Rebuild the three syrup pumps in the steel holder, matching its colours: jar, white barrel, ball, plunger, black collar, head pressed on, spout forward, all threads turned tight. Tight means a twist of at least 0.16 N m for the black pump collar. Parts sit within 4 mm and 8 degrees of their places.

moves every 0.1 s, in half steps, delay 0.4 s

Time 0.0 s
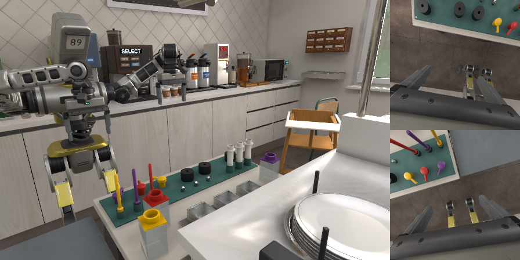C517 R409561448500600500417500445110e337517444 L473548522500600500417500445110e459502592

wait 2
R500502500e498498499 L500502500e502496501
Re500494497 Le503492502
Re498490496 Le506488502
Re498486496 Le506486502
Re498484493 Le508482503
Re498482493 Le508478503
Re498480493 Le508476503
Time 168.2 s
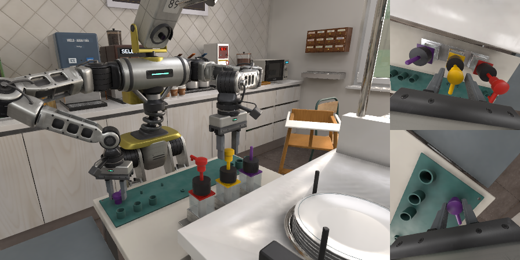C517 R431611431500600501400500510033e370521414 L522571422500600500422500438048e552519487

R574456525500486500500 L502466517500500500540
R588456527500484500500 L511472541500502500512e531482529
R595458528500484500500 L518484565e548488552
R598460528500484500500 L523494584
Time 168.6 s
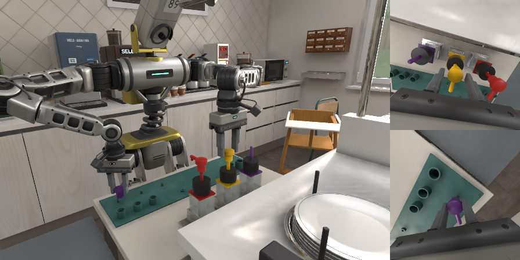C517 R436604432500600500400500506033e375519411 L522567422500600500422500438063e552517487

R597460525500484500500 L526498594
R598460520500482500500 L531500597
R598460518500482500500 L532500599
R599462513501482498500 L538502598502502501500
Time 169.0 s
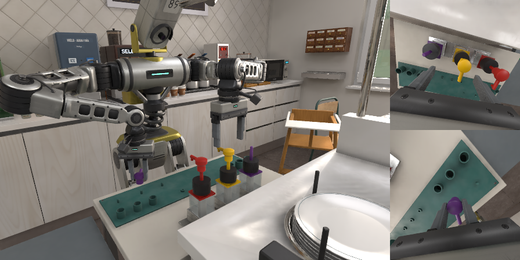C517 R455594438500600500400500494033e399517403 L525562432501600500421500439090e561514497

R598462510501482498500 L541502597
R601460507498480499500 L546502594
R602460503498480499500 L550504592e519494609
R601462497500480500500 L554506590
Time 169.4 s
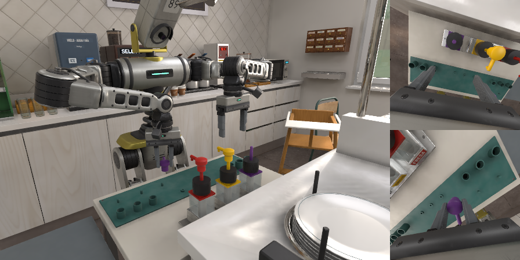C517 R476585442500600500402500481033e421514403 L531562453501600499421500439090e571516516

R599462493500482500500 L554504587502502501500
R600462492500482497500 L551504578
R600462489500484497500 L547506567
R599464483500484500500 L534508547501502498500
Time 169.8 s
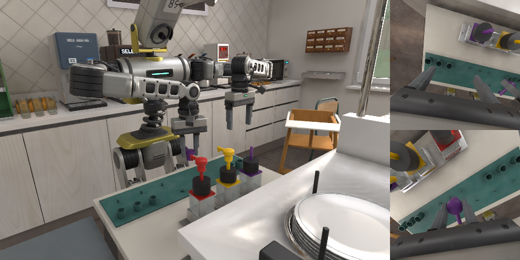C517 R498577443500600500406500467033e439510408 L542562473500600500420500439090e575515540

R599464480498484499500 L522508527
R594466480498484499500 L511506511
R587470479498484499500
R569482483498486499500
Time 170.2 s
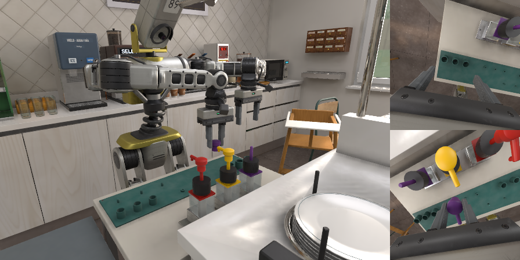C517 R520569441500600500411500455033e455508417 L552563489499600500420499440090e573515559

R549492485500490497500 L500500500
R526502490500494497500
R508508496
R501508498
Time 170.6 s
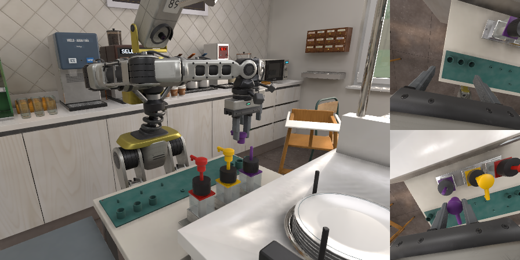C517 R539562438499600500417500444033e469507431 L554564492500600500419500441090e573516561

R498506499
R498504499
hold
hold
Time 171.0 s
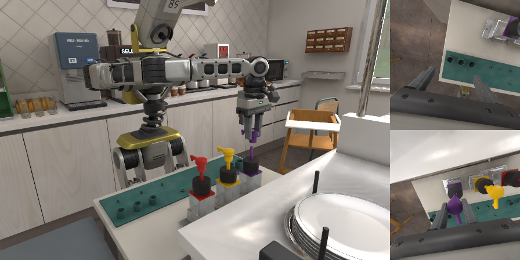C517 R544562436501600500419501441033e471508434 L554564492500600500419500441090e573516561

hold
hold
R499500502
hold
R499500502
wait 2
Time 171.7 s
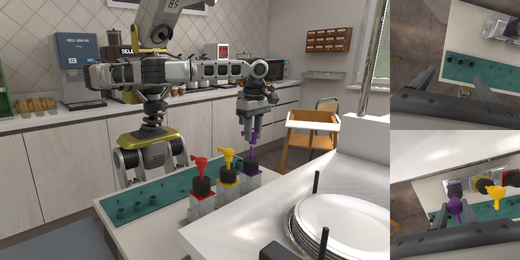C517 R544563436501600500419501441033e471508434 L554564492500600500419500441090e573516561

hold
R499510502500502500500
R498520503500506500500
R499526502
R500528500
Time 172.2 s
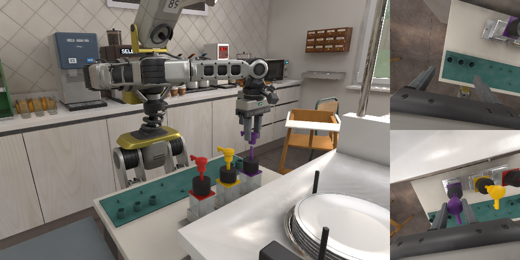C517 R544563436501600500419501441033e471508434 L554564492500600500419500441090e573516561

R500530500
R500534500
R500536500
R500542500
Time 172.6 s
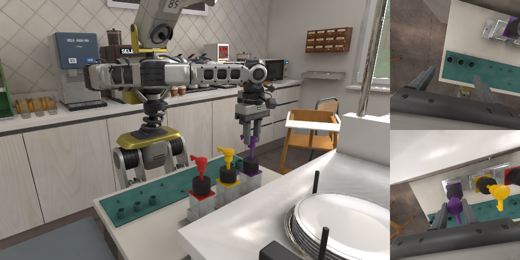C517 R543568437501600500418501443033e471511433 L554564492500600500419500441090e573516561

R498536499
R498538499
hold
hold
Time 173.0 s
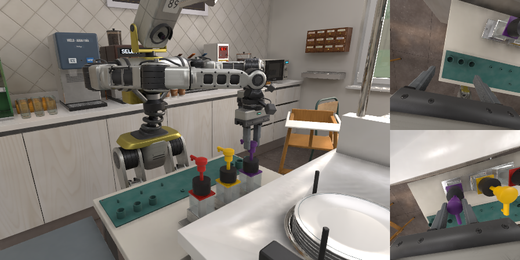C517 R544570437502600500418501443033e471512433 L554564492500600500419500441090e573515561

R497528500
R497520500
R498510499
R497502500
hold
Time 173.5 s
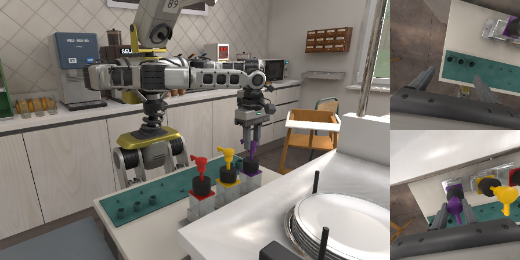C517 R544570437502600499418501443033e471512433 L554564492500600500419500441090e573516561

R498502499500500503516
R500500500
hold
R500500500
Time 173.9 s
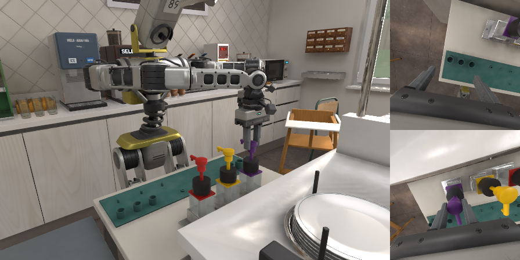C517 R543570437501600500418501443033e471512433 L554564492500600500419500441090e573516561

hold
hold
R500498500
R500488500
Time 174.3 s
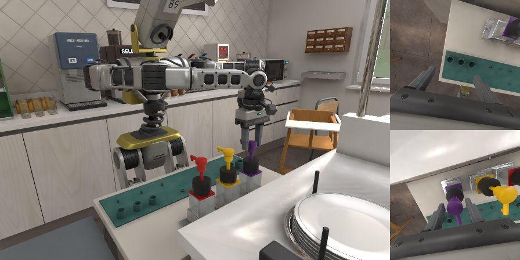C517 R543570437500600500418500443049e471512434 L554564492500600500419500441090e573516561

R499476502500500500540
R493466502500500500540
R485462503500500500536
R464468510
R439478516500498500500
R418484520
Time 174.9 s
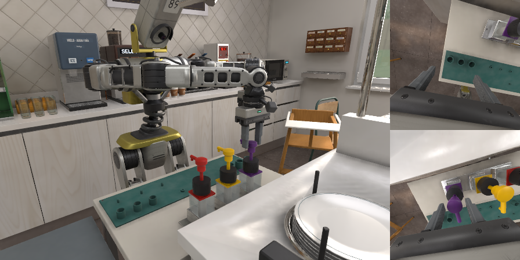C517 R543566437500600500418500443085e471510433 L554564492500600500419500441090e573516561

R406488523500498500500
R399490526e426478445
R398494527502498501500
R399496526
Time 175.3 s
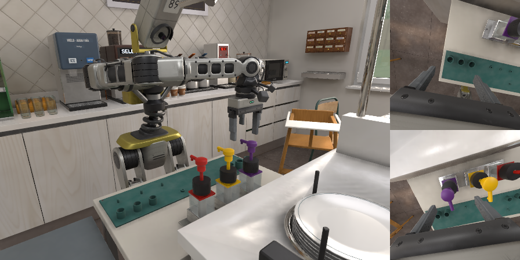C517 R533561440501600500418500443090e461506422 L554564492500600500419500441090e573516561

R402496525
R410498524500498503500
R424500522
R445504515502498501500
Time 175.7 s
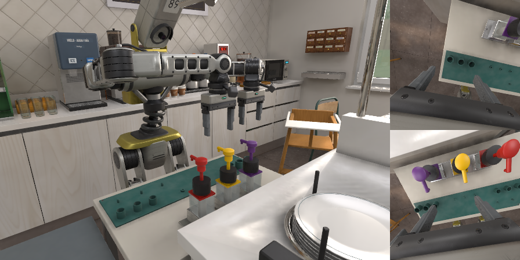C517 R512559445501600500419501441090e445502412 L554564492500600500419500441090e573515561

R464508510
R482508507
hold
R500500500
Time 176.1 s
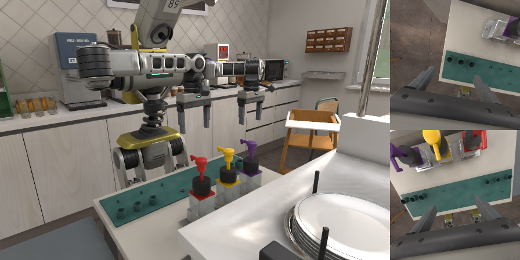C517 R494558450501600500420500441090e435501407 L554564492500600500419500441090e573515561

hold
hold
hold
hold
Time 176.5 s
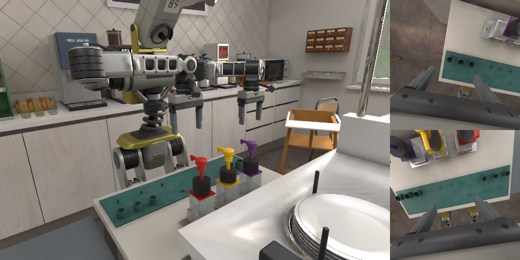C517 R491559451500600500420500440090e433502407 L554564492500600500419500441090e573515561

hold
hold
hold
hold
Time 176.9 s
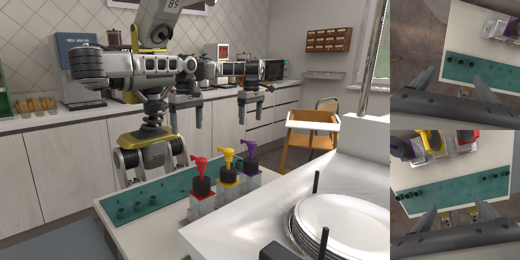C517 R491559451500600500420500440090e433502407 L554564492500600500419500441090e573515561

hold
hold
hold
hold
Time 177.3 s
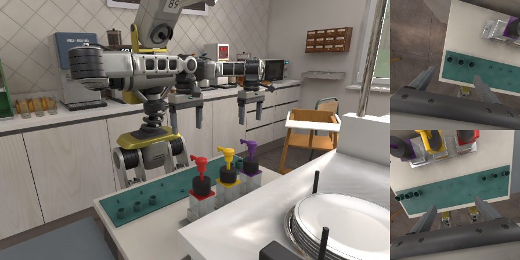C517 R491559451500600500420500440090e433502407 L554564492500600500419500441090e573515561

done
